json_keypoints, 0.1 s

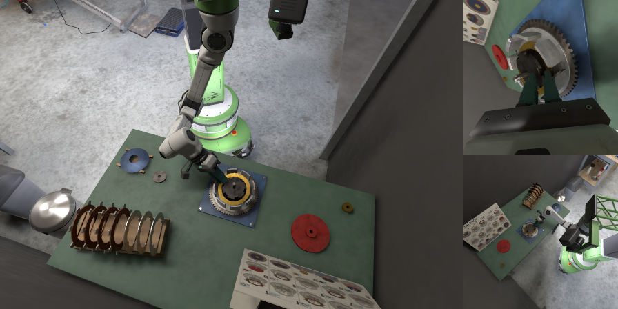R 724 -86 74, 48 49 -72, -51 -52 -69, 17. Base. Camera 1136 -158 970, -49 13 -86, 25 97 1
{"arm": {"points": [665.9, -145.8, 160.5, 732.9, -77.0, 86.2, 714.3, -95.9, 60.9]}, "base": [0.0, 0.0, 0.000]}

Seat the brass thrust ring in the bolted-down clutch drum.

{"arm": {"points": [660.6, -142.2, 178.0, 729.5, -74.6, 103.9, 709.7, -95.9, 76.7]}, "base": [0.2, 0.2, 0.001]}
